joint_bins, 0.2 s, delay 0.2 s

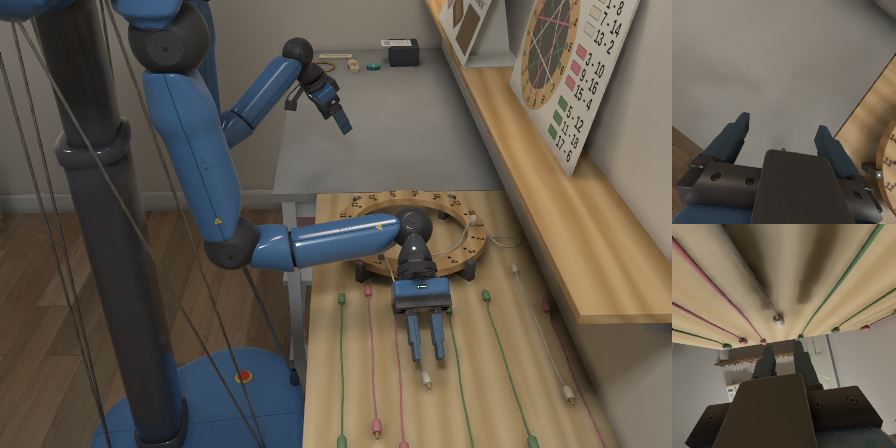R joints 0 2 94 -53 -95 -94, 444 -396 819, -3 -80 -60, 100 -3 0, 28. L joints 34 -10 134 4 -97 -11, 388 403 904, 42 20 -89, 37 -93 -3, 94. Torso joints 651. Base. Camera 215 -1175 1578, 9 84 -53, 99 -12 -2

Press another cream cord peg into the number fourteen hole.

127 127 119 129 135 135 76 128 128 128 128 128 128 255 128 128 128 128
